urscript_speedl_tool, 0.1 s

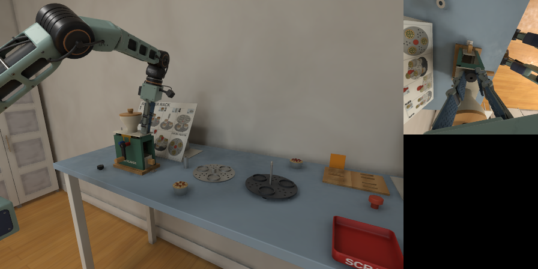R -237 183 854, -26 97 2, -9 0 -100, 25. Base. Camera 373, -1 25 97, 100 2 0

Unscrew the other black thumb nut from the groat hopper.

speedl(in_tool([0.001, -0.003, -0.001, -0.30, -0.03, -1.10]), a=5)
rq_move(227)
set_base([0.000, 0.000, 0.00])
